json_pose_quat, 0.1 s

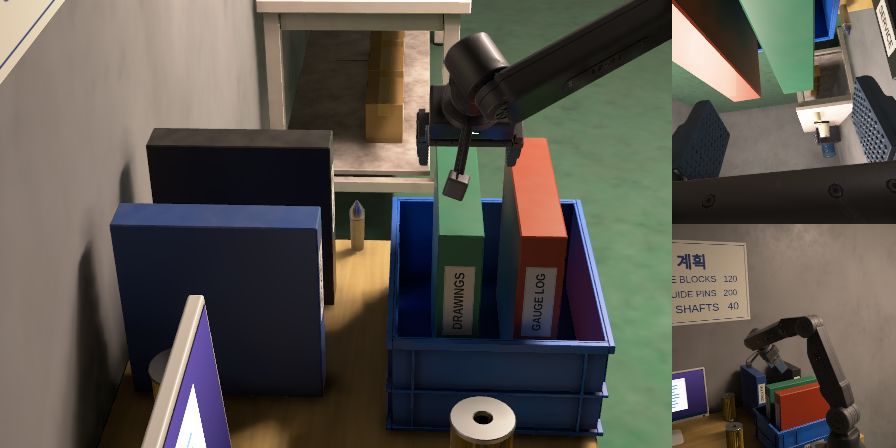R 392 173 367, 19 -52 -83, 94 35 0, 94. Camera 39 1328 1004, 35 -77 -53, -91 -41 -2
{"arm": {"position": [0.392, 0.173, 0.367], "rotation": [0.239, 0.547, 0.785, -0.166], "gripper": 0.094}}

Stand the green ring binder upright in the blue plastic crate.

{"done": true}
